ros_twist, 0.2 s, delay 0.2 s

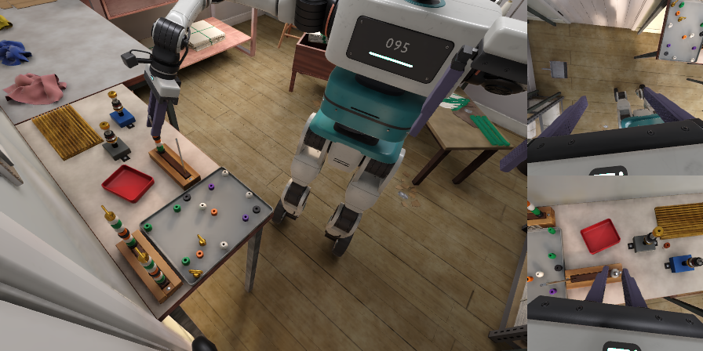R 444 -510 133, 33 -18 -93, -49 -87 0, 31. L 380 159 393, 0 0 -100, 0 -100 0, 128. Base. Camera 802 9 667, -56 -25 -79, -49 87 8

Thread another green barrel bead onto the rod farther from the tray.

right_twist: {linear: {x: -0.020, y: 0.201, z: -0.005}, angular: {x: 0.01, y: 0.03, z: -0.05}}
right_gripper: {position: 0.031}
left_twist: {linear: {x: 0.000, y: 0.000, z: 0.000}, angular: {x: 0.00, y: 0.00, z: 0.00}}
left_gripper: {position: 0.128}
cmd_vel: {linear: {x: 0.000, y: 0.000}, angular: {z: 0.00}}
